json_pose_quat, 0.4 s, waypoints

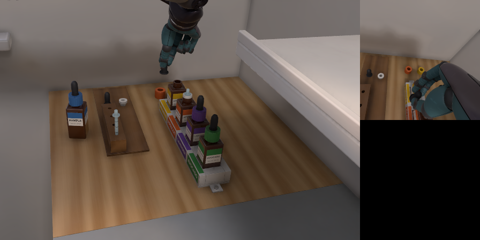R 561 -242 192, -10 22 -97, 92 40 0, 8, tips 15 35 124, 24 57 126, 6 59 125, -10 41 60, -22 41 54. Base. Camera -84 -709 534, 71 46 -53, 57 -82 7
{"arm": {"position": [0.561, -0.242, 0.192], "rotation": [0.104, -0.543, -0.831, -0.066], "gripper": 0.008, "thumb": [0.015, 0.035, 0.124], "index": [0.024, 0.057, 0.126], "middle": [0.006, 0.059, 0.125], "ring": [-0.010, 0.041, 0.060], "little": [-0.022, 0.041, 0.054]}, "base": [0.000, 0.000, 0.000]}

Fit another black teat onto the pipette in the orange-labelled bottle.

{"arm": {"position": [0.588, -0.297, 0.181], "rotation": [0.096, -0.605, -0.787, -0.073], "gripper": 0.000, "thumb": [0.016, 0.040, 0.123], "index": [0.024, 0.054, 0.124], "middle": [0.006, 0.056, 0.124], "ring": [-0.010, 0.041, 0.059], "little": [-0.021, 0.040, 0.055]}}
